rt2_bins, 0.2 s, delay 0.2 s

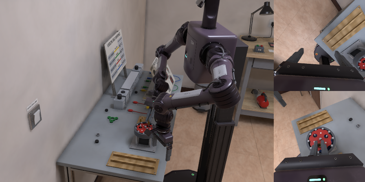R 337 23 154, 40 48 -78, 76 -65 -1, 11. L 328 322 171, -1 -1 -100, 36 -93 0, 109. Base. Camera 608 1370 1069, -13 -87 -47, -99 13 3

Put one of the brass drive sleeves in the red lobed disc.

0 128 128 124 128 128 128 255 128 128 128 128 128 128 3 128 128 128
